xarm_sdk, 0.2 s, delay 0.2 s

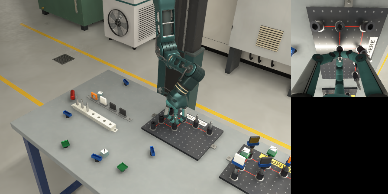R 289 257 919, -2 -1 -100, -87 49 2, 8, tips 0 -11 152, 11 7 152, -11 6 152. Base. Camera 1156 784 1768, -63 -51 -59, -64 77 2
arm.set_servo_cartesian([288.9, 256.7, 918.5, 179.0, -1.0, -119.0])
arm.set_gripper_position(45)
arm.move_thumb(0.0, -11.2, 152.2)
arm.move_index(11.3, 6.5, 152.4)
arm.move_middle(-10.8, 6.2, 152.2)
base.move(0.0, 0.0, 0.0)

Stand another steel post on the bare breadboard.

arm.set_servo_cartesian([288.7, 256.8, 935.9, 179.0, -1.0, -119.0])
arm.set_gripper_position(102)
arm.move_thumb(0.0, -18.7, 151.4)
arm.move_index(16.3, 9.1, 151.7)
arm.move_middle(-15.8, 9.8, 151.5)
